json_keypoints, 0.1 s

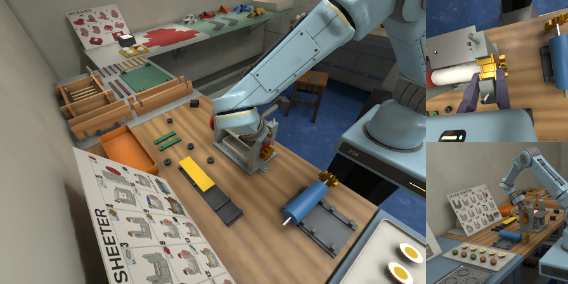R 472 -218 152, -61 0 -80, 1 100 0, 27. Base. Camera 816 19 539, -41 -59 -70, -78 62 -6
{"arm": {"points": [544.9, -217.7, 247.3, 472.1, -241.2, 151.9, 472.3, -193.9, 151.8]}, "base": [0.0, 0.0, 0.000]}

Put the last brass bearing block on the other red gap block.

{"arm": {"points": [544.9, -217.7, 236.3, 472.1, -227.6, 140.8, 472.2, -207.6, 140.8]}, "base": [0.0, -0.1, 0.000]}
